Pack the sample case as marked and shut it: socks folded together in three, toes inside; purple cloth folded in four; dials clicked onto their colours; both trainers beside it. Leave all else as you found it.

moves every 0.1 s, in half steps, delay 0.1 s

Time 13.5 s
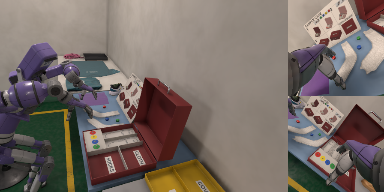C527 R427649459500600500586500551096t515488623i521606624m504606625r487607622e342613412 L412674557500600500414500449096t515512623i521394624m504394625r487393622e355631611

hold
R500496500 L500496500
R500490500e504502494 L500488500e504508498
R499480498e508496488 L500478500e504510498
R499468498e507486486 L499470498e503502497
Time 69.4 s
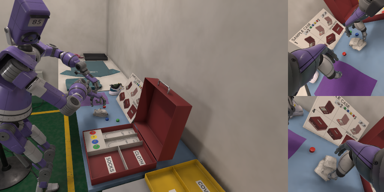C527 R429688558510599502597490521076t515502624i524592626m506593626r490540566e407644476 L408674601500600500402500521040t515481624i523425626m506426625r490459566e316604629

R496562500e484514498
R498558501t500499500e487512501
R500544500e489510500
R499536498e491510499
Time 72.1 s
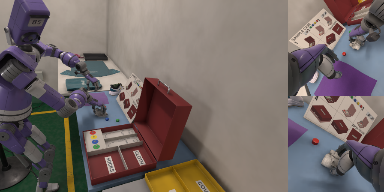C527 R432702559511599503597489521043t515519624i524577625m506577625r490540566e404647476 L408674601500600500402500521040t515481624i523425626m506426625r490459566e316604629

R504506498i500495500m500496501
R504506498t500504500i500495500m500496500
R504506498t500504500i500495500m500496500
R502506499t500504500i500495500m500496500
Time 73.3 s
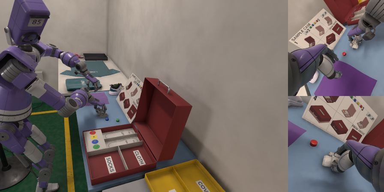C527 R435702559511599503597489521020t514530625i524564626m506565626r490540566e404647477 L408674601500600500402500521040t515481624i523425626m506426625r490459566e316604629

R497504499t501502499
Rt501505499i499495499m500497499
Rt502514496i499491497m500494497r500500498
Rt502522493i498487496m499491495r500500497
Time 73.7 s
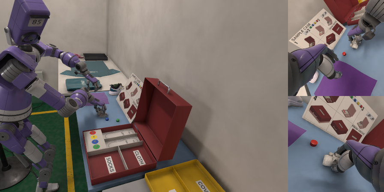C527 R434701559511599503597489521016t515531624i524563626m506562625r490540565e404647477 L408674601500600500402500521040t515481624i523425626m506426625r490459566e316604629

Rt503523492i498487496m499490496r500500497
Rr500500497
Rr500500497
R503492501r500500497
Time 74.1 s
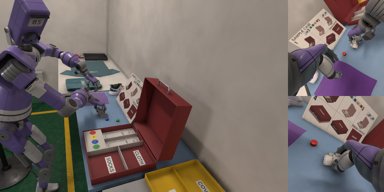C527 R434701559511599503597489521012t514534624i524561625m506561625r490540562e404647477 L408674601500600500402500521040t515481624i523425626m506426625r490459566e316604629

R507470501r500501497
R512444502r500501497
R518418501
R524402496r500501498e535464496
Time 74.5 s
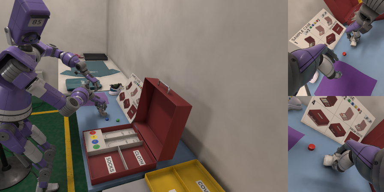C527 R437691559510599503597489521012t514534624i524560625m506561625r490541558e407644477 L408674601500600500402500521040t515481624i523425626m506426625r490459566e316604629

R526400478e539460484
R526410463r500501499e535464470
R524432458r500501499
R516456465
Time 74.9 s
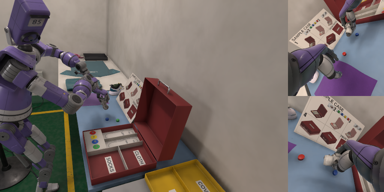C527 R441674554510599503597489521012t514534624i524560625m506561625r490542556e413638473 L408674601500600500402500521040t515481624i523425626m506426625r490459566e316604629

R509478481
hold
hold
hold
hold
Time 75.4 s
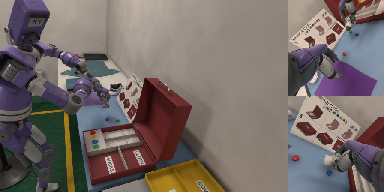C527 R443670551510599502597490521012t514534624i524560625m506561625r490543556e415636469 L408674601500600500402500521040t515481624i523425626m506426625r490459566e316604629

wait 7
R502500473498498501500
R507500443499496503500
R511500413499494503500
R513498395499492503500e502488386
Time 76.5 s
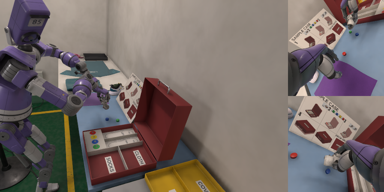C527 R444670545509600502597490522012t514534624i524560625m506561625r490543556e416636463 L408674601500600500402500521040t515481624i523425626m506426625r490459566e316604629

R512498389500490504500e497480378
R514498384498490505500e487474375
R514498384498490505500e477468377
R515498385497492503500m500491496e470460380
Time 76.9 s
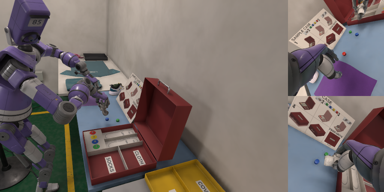C527 R447669520507600502595493530012t514534624i524560625m506561625r490543556e414631433 L408674601500600500402500521040t515481624i523425626m506426625r490459566e316604629

R519500386499492503500e464454387
R525500388500490504500e459446396
R532500389498492505500e456442406
R537496391499492503500
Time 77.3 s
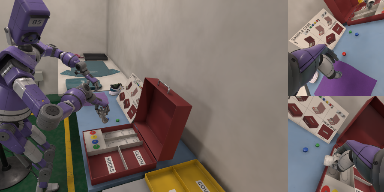C527 R451669496504600501593496536012t515534624i524560625m506561625r490543556e405620411 L408674601500600500402500521040t515481624i523425626m506426625r490459566e316604629

R545498395499494503500
R550500397499494503500
R554498402499496503500
R555498403499496503500
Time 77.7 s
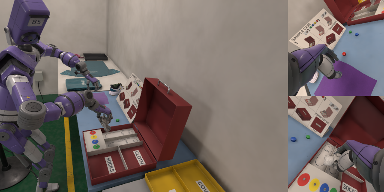C527 R460669474502600500591498540012t515534624i524560625m506561625r490543556e397610399 L408674601500600500402500521040t515481624i523425626m506426625r490459566e316604629

R558498404499494503500
R559498402
R556498405500496500500
R556500405498494501500
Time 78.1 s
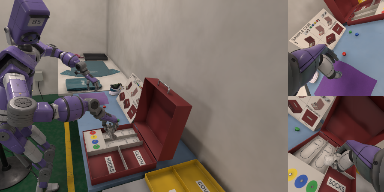C527 R472668454501600500590499543012t515534624i524560625m506561625r490543556e394605396 L408674601500600500402500521040t515481624i523425626m506426625r490459566e316604629

R552516411498494501500
R544536423498496501500
R525564451
R508582477499498498500e510526513
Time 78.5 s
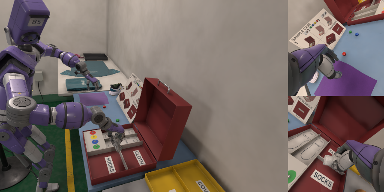C527 R482673437500600500589500546012t515534624i524560625m506561625r490543556e396608397 L408674601500600500402500521040t515481624i523425626m506426625r490459566e316604629

R486582488505498491500
R472566484509500481500
R458552478512500476500
R456542482512498476500i498489496
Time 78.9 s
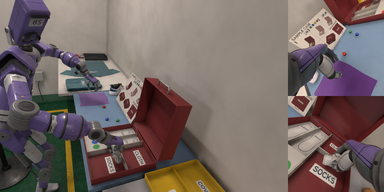C527 R479689434508600504588491546011t515534624i524560625m506561625r490543556e392610395 L408674601500600500402500521040t515481624i523425626m506426625r490459566e316604629

R463534483511500480500
R470532486509500485500
R475528491506500489500e460540493
R474528489506500489500e448558496
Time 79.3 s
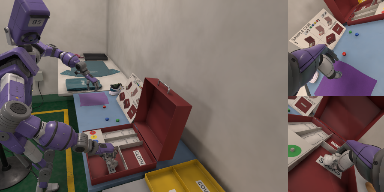C527 R473696431521597511586476545011t515534624i524560625m506561625r490543556e385613392 L408674601500600500402500521040t515481624i523425626m506426625r490459566e316604629

R477524486506500489500e445556499
R486516486e466536501
Re486516502
R500500500
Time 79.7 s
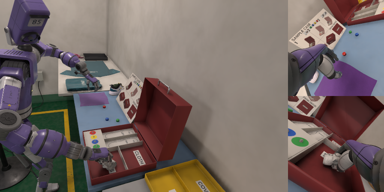C527 R469699428527595514584470544011t515535624i524560625m506561625r490543556e377621392 L408674601500600500402500521040t515481624i523425626m506426625r490459566e316604629

hold
hold
hold
R499500498
R497500497t501512496i499495498m500497498r500499502
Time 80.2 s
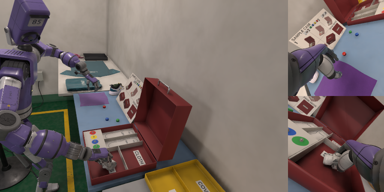C527 R469699428527595514584470545011t515535624i524560625m506561625r490543556e377621392 L408674601500600500402500521040t515481624i523425626m506426625r490459566e316604629

R495500498t500495500i500508500m500508500r500498506
R495500498t500482501i500517500m500517501r500497507
R495498498t500480501i499517500m500516501r500498507
R495498498t500483500m500511500r500500505
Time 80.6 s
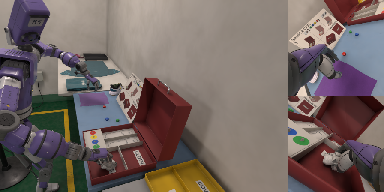C527 R468699428527595514584470545035t515523625i524573626m507573625r490540562e376621392 L408674601500600500402500521040t515481624i523425626m506426625r490459566e316604629

R497498497t500494500i500504500m500504500
R495500498i501500500
R495500498t500501500i500499500m500499500
R495498498
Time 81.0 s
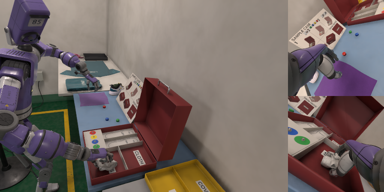C527 R467699427527595514584470545052t515513625i524580626m507580626r490540566e375621391 L408674601500600500402500521040t515481624i523425626m506426625r490459566e316604629

R492484497
R491470495
R491460495499500503500
R495460498498498505500
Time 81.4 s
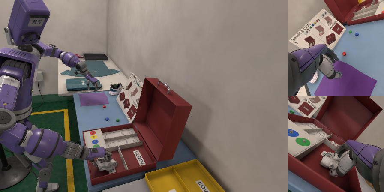C527 R465695426527595514584470545051t515514625i523579626m507579625r490540566e375614389 L408674601500600500402500521040t515481624i523425626m506426625r490459566e316604629

R502472506496496506500
R505490507495496509500
R509496505496498510500
R509498501494498511500
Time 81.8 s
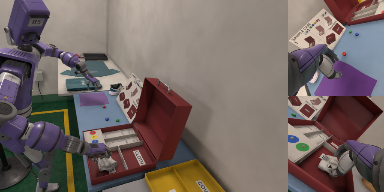C527 R466690427522597512585475547050t515514625i523579626m507579625r490540566e381605389 L408674601500600500402500521040t515481624i523425626m506426625r490459566e316604629

R506498500494498511500
R506500500494498511500
R510504504492496516500
R517508510486494523500
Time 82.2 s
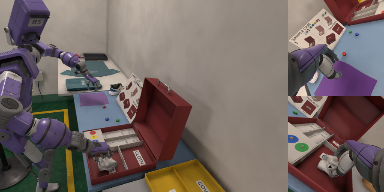C527 R467690427513599508586485550050t515514625i523579626m507579625r490540566e385604390 L408674601500600500402500521040t515481624i523425626m506426625r490459566e316604629

R519516509486494523500
R518526508489496515500
R509536505
R503542503498500501500
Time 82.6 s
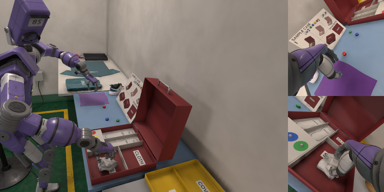C527 R470694429500600500585500553050t515514625i523579626m507579625r490540566e389610393 L408674601500600500402500521040t515481624i523425626m506426625r490459566e316604629

R500534500
hold
hold
hold
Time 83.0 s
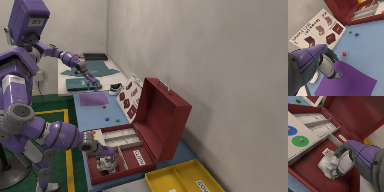C527 R470700429500600499585501553050t515514625i523579626m507579625r490540566e390614396 L408674601500600500402500521040t515481624i523425626m506426625r490459566e316604629

Rm500501500
R500498500t500503500i500497500m500497500
R500476500t500505500i500495500m500495500 L504500498
R500448500 L508502499
R501418502t500505499 L513502499500498500500
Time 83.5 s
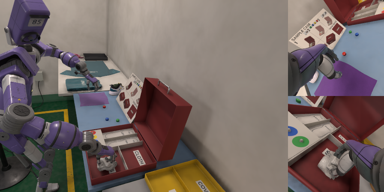C527 R470698429500600499585501553046t515516625i523577626m507576625r490540566e390613395 L408674601500600500402500521040t515481624i523425626m506426625r490459566e317604629

R498404512t500501500 L514504498500496500500
R493410540500502500500 L517504495500496500500
R485434569501506502500 L519504494500496500500
R480464593501508502500 L522504495500496500500
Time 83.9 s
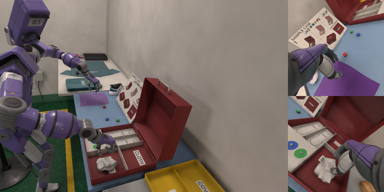C527 R469679434500600499585500552040t515519625i523574626m506574625r490540566e387603391 L411675600500600500402500518040t515481624i523425626m506426625r490459566e320607628

R478488602500508500500t500501500 L524506496500496500500
R476502608502508499500 L526508496500496500500
R477504607502508499500e529540527 L529506497502494499500
R477504605500506500500 L528506495500494500500
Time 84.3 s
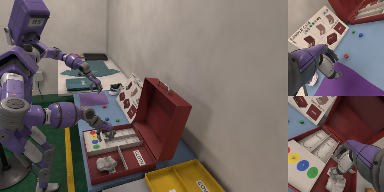C527 R464676455500600499588500547040t515519625i523574626m507574625r490540566e391609395 L417676599499600500401499515040t515481624i523425626m506426625r490459566e325610627

R477502607500506500500 L528506495500494500500
R476504610501508502500 L528508495500494500500
R476502610500508500500 L528508495502494499500
R476504608500508500500 L528508495
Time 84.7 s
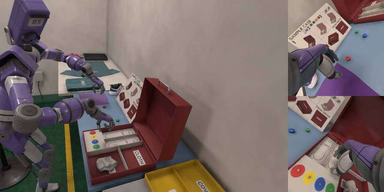C527 R459677478499600499591501542040t515519625i523574626m507574625r490540566e399621405 L423677598499600500401499511040t515481624i523425626m506426625r490459566e331614626

R477504605500508500500 L528508495500496500500
R475504606500506500500 L528508495500494500500
R476504608500506500500e537548589 L528508495500494500500
R476504610500508500500e536542596 L527506493499494498500
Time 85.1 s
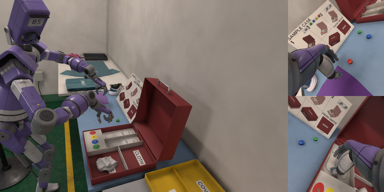C527 R454677500499600500593501537040t515519625i523574626m507574625r490540566e406633422 L428679597499600500400499507040t515481624i523425626m506426625r490459566e336617624

R476504610500508500500e529538601 L526506494499494498500
R477502607500508500500e519532603 L523504497
R475502606500506500500e513526605 L521506498500496500500
R474504608499506498500e509522609 L518504497
